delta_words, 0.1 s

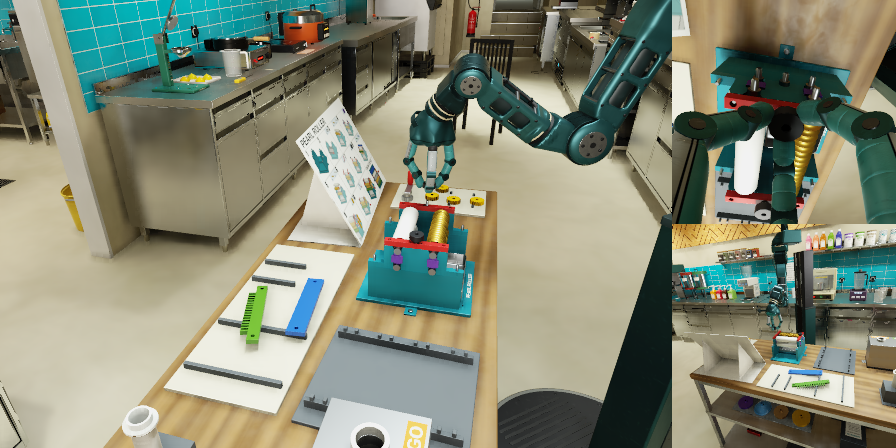R 189 410 956, 0 100 0, 80 0 -60, 21, tips 0 -18 152, 17 10 152, -16 9 152. Base. Camera 603, -1 47 88, 100 3 0

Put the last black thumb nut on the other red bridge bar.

R left 1 down 9 near 12 ccw 5 close 15t500510496i486491492m512494494 B500500500
